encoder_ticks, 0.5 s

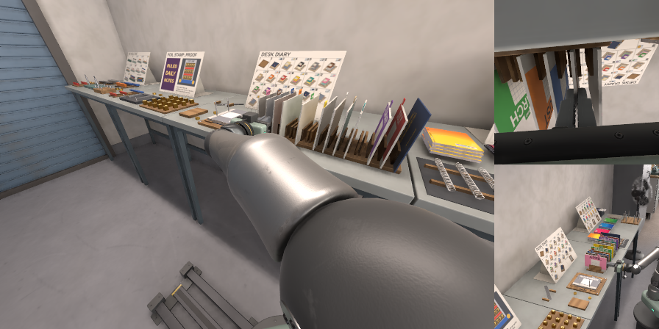R joints -123 10 -107 112 88 -58 -68, 546 -7 71, 72 -69 0, 69 72 0, 3. Torso joints 76. Base. Head -9 34. Camera 20 137 256, 82 -12 -56, -15 -99 0
652,2160,832,3322,3046,1388,1279,3,76,0,0,2048,1950,2435

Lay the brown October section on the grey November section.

739,2230,863,3321,3094,1465,1279,0,75,0,0,2048,1950,2436
